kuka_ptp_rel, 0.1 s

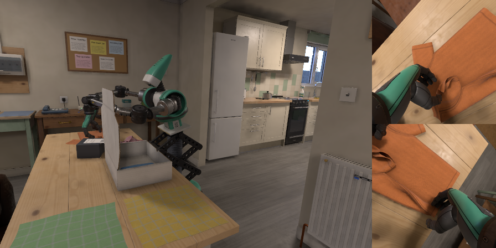R joints -63 146 76 86 103 -86 50, 529 -115 844, -64 0 -77, 77 0 -64, 39, tips 15 21 124, 21 73 125, 4 76 126, -12 73 122, -28 75 109. L joints 93 25 -65 70 72 -104 40, 588 117 849, -60 0 -80, -80 0 60, 37, tips 15 -21 124, 21 -73 125, 4 -73 125, -12 -73 121, -28 -75 109. Torso joints 139. Base. Camera 688 1524 1205, -46 -86 -21, -88 47 3

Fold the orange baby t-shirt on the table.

R: PTP_REL {A1 1.47, A2 -0.09, A3 -1.42, A4 1.17, A5 -0.71, A6 1.62, A7 0.84}
R: GRIP(37.0)
L: PTP_REL {A1 0.00, A2 0.71, A3 0.12, A4 1.40, A5 -0.81, A6 0.97, A7 0.36}
L: GRIP(36.7)
SET_torso({t1 1.1})
